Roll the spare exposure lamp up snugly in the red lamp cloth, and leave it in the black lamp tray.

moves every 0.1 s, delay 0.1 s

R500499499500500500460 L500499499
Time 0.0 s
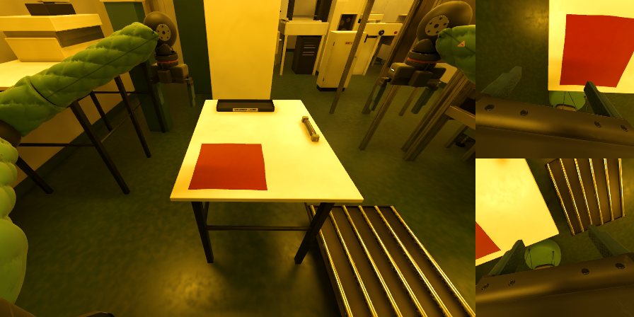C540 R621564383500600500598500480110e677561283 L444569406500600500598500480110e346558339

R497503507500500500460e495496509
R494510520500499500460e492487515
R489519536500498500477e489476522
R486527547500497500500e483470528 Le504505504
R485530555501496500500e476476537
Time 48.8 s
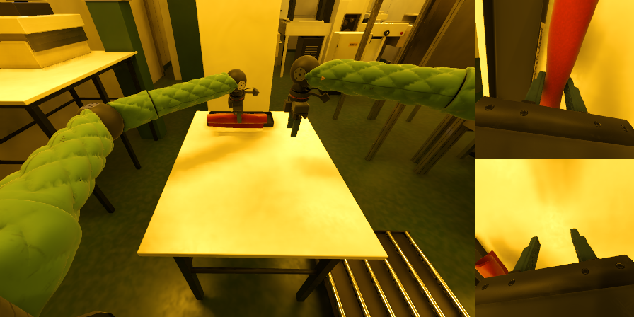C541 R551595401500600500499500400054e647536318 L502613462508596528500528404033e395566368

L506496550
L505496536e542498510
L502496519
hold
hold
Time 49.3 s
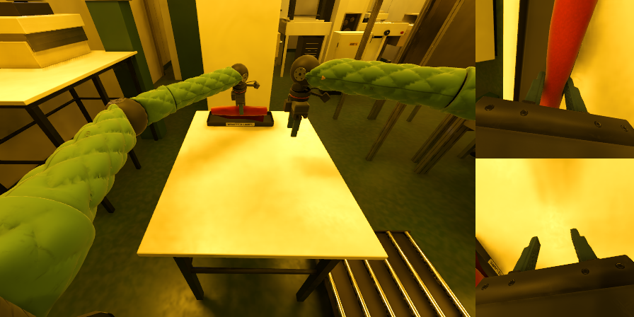C541 R551595401500600500499500400054e647536318 L504613482507595529500529404033e413565373

hold
hold
hold
R500499499
hold
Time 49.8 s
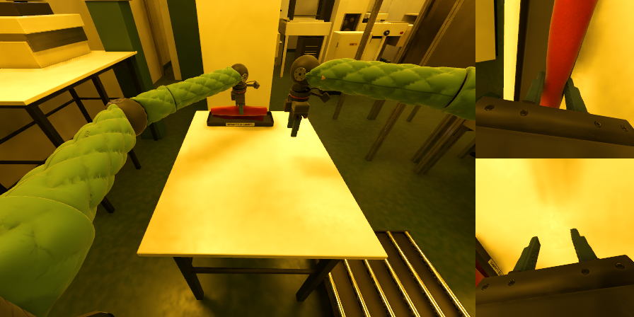C541 R551595401500600500499500400054e647536318 L504613482508595529500529404033e413565373

hold
L500497499
hold
hold
hold
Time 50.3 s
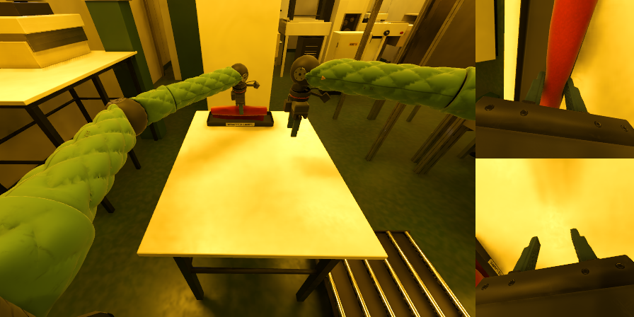C541 R551595401500600500499500400054e647536318 L504612482508595529500529404033e413565373

hold
hold
hold
hold
hold
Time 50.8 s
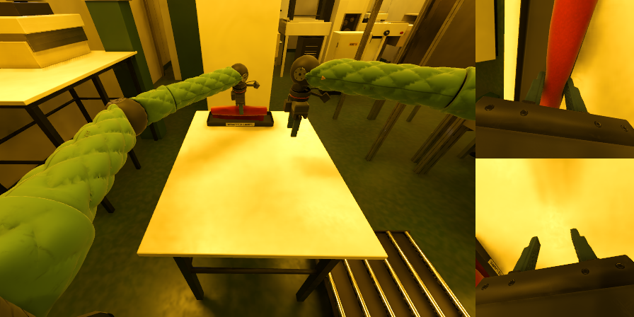C541 R551595401500600500499500400054e647536318 L504612482508595529500529404033e413565373

hold
hold
hold
hold
hold
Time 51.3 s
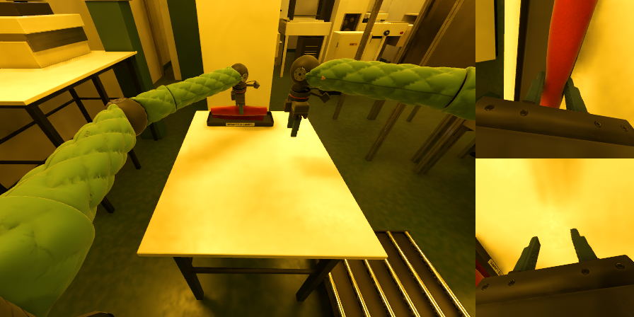C541 R551595401500600500499500400054e647536318 L504612482508595529500529404033e413565373

hold
hold
hold
hold
hold
hold
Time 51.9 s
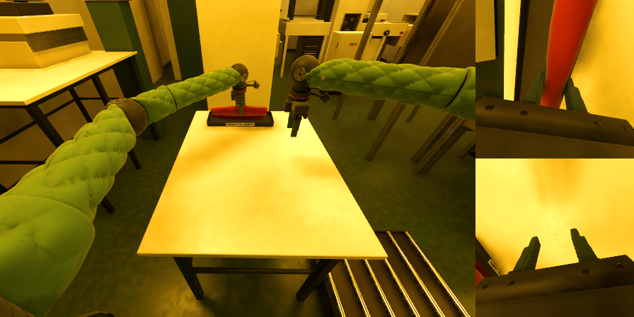C541 R551595401500600500499500400054e647536318 L504612482508595529500529404033e413565373

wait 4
L500510504
L500522509
L500528511500499500500
L500525512
L501520511
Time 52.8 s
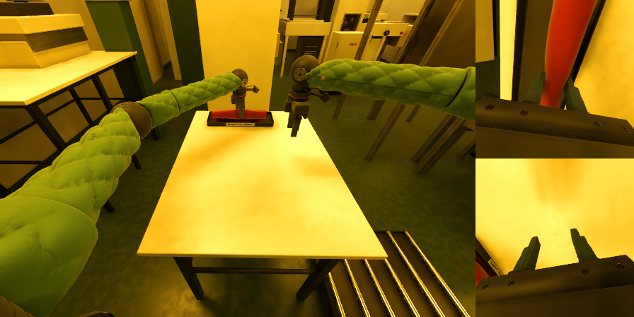C541 R551595401500600500499500400054e647536318 L504620485508595529501529404033e416568373

L500513511
L500506512
L500504512
L499503512
L499502511
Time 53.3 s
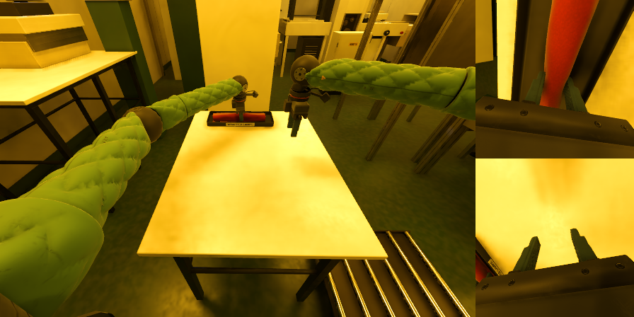C541 R551595401500600500499500400054e647536318 L504628492508595529501529404033e423572374

L500500507
hold
L500497499
hold
hold
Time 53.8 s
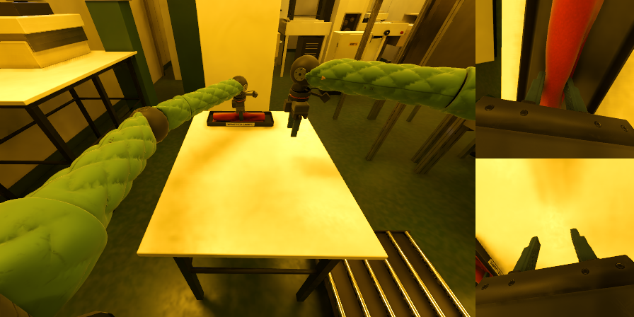C541 R551595401500600500499500400054e647536318 L504629496507595529501529404033e427572374

hold
L500498498500500500519
hold
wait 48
L499496498
L499485495e508494501
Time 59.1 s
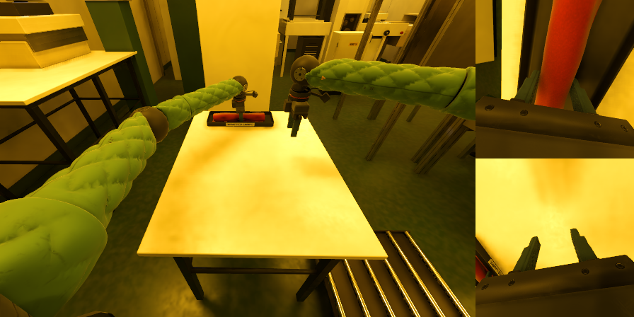C541 R551595401500600500499500400054e647536318 L504629495507595529501529404052e427572374

L498472491
L496462488
L495461484
L495459479
L494457474
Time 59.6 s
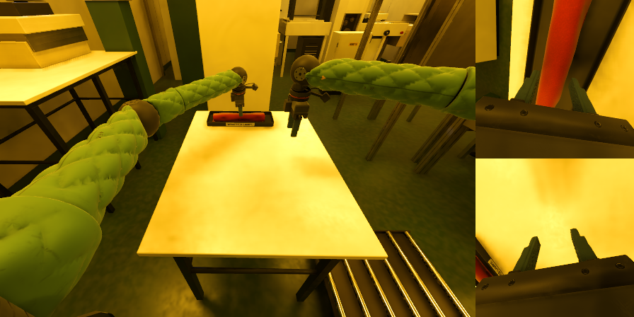C541 R551595401500600500499500400054e647536318 L503616491507595529501529404052e420566374

L492456469e479485497
L492458468e481485497
L492462472e485487497
L495471477
L497482486
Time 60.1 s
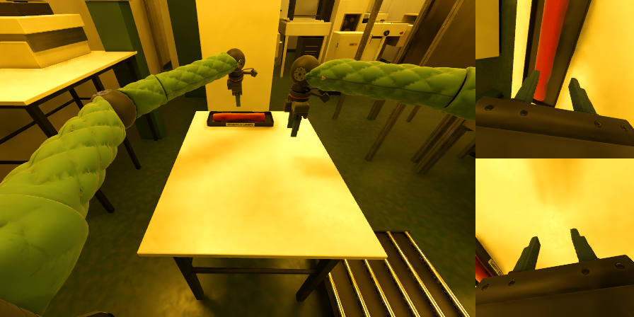C541 R551595401500600500499500400054e647536318 L499596477507595530501530405052e406557372

hold
hold
hold
hold
L500498498
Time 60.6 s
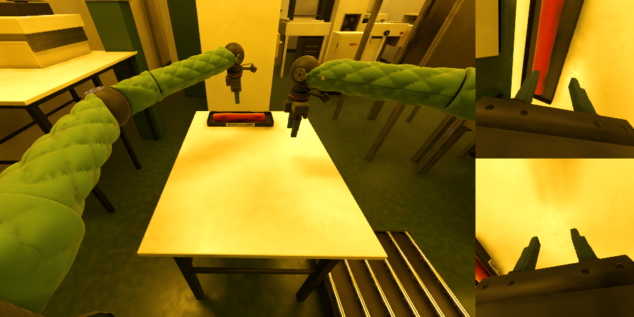C541 R551595401500600500499500400054e647536318 L499592474507595529501529404052e403556371

hold
hold
hold
hold
hold
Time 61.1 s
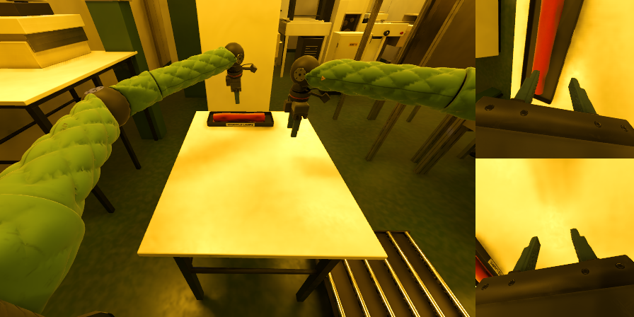C541 R551595401500600500499500400054e647536318 L499592474507595529501529404052e403556371

hold
hold
hold
hold
hold
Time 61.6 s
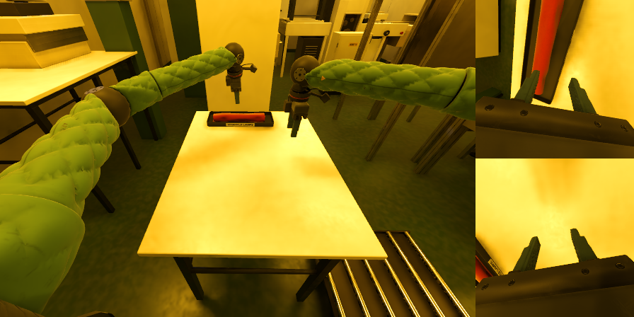C541 R551595401500600500499500400054e647536318 L499592474507595529501529404052e403556371

done
